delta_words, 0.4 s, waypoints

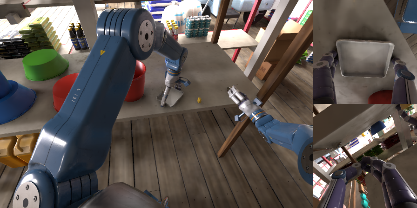R 353 488 524, -31 -2 95, -84 -47 -28, 0, tips 0 -4 143, 12 1 144, -12 3 145. L 68 554 556, -3 100 3, -58 0 -82, 126, tips 0 75 146, 12 -74 147, -12 -74 147. Camera 1289, -1 74 67, 100 1 0

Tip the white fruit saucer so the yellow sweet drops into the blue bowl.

R down 1 away 1 tipleft 1t500497501i500503502m500501501 L near 1 ccw 1 close 3t500492500i500508500m500508500
